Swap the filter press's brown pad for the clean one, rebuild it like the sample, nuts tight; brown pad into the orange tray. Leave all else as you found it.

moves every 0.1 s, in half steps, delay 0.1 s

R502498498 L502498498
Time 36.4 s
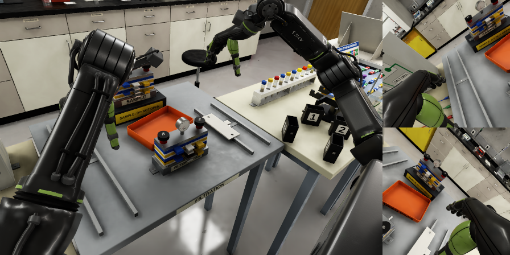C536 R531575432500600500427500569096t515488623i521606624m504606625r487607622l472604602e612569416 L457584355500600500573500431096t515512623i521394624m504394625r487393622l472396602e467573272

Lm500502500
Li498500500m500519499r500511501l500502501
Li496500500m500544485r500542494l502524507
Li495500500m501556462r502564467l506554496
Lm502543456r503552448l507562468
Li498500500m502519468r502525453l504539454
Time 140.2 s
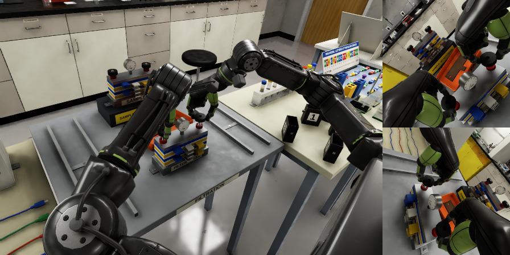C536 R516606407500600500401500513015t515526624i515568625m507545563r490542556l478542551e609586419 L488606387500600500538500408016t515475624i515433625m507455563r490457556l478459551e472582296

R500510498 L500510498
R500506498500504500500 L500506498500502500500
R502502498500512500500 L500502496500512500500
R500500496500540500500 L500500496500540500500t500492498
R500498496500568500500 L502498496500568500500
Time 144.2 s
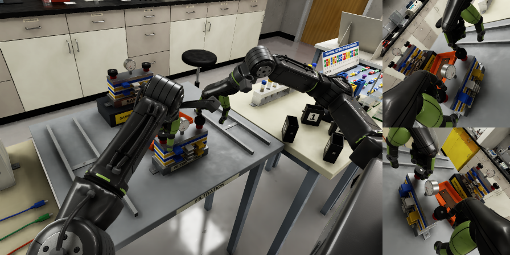C536 R525609409500600500405500530032t515515624i514581626m507544574r490540566l478539560e617586420 L493608379499600500504500400034t515485624i515416626m506457574r490460566l478461560e468586289

R511498470 L477498475i500509499
R501498464i501497500 L467498483i499507499
R489498460i502499500 L460500493
R477500467 L458502503i498497500
R469502479i501506501 L466502515i497493501
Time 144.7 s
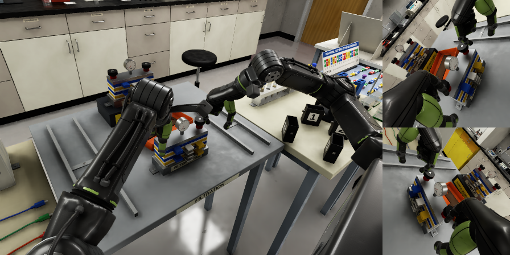C536 R526608401500600500405500530027t515515624i515571624m507544574r490540566l478539560e616586420 L486608375499600500504500400026t515485624i517432624m506457574r490460566l478461560e466587284

R468502493i500508501 L481502525i497490501
R472502509i500510501 L497502530i498489501
R479500521i499510501 L511502530i499488501
R489500530 L525500523i499490501
R499500536i498507500 L537498515i500493501
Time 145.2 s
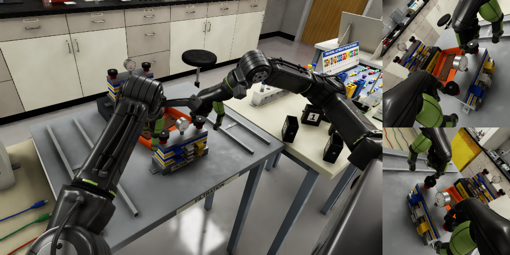C536 R519609401500600500404500529031t515516624i517579626m507544574r490540566l478539560e611586419 L484609381500600500505500400031t515485624i513421625m506457574r490460566l478461560e468587288

R513498536 L542498505i501497500
R523498529i498499500 L540498493i502501500
R527496517i499497500e528496501 L531498481i503505500
R526496505i500495500 L517496473i502506500
R524496491i501495500 L501498470i501507500
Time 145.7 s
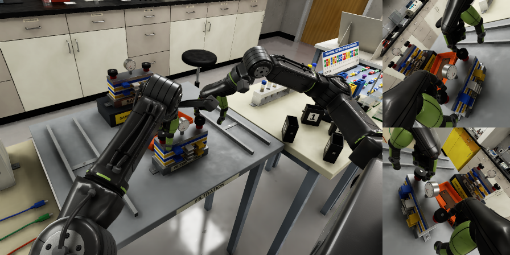C536 R524609409500600500405500530033t515515624i514583626m507544574r490540566l478539560e616586420 L493609381499600500504500400034t515485624i515415625m506457574r490460566l478461560e469587290

R519500479 L489500472i501506500
R511500470i501494500 L477500477i500507500
R501498462i502494500 L467500481i499507500e493498478
R489498458i503496500 L458500491i498505500
R477500463 L454500503
